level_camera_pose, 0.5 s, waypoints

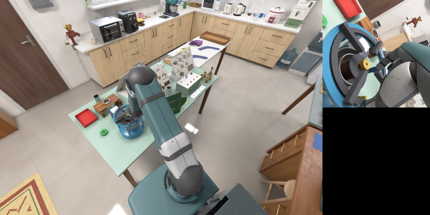R -215 788 606, 14 95 26, -77 -7 63, 55, tips 15 0 125, 15 95 125, 7 44 74. Base. Camera 1063, 0 76 66, 100 0 0
R446697401514595526423493563055t500500500i500500500m500500500 B500500500

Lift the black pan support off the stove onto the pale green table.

R446704402514595526423493563057t500497500i500501500
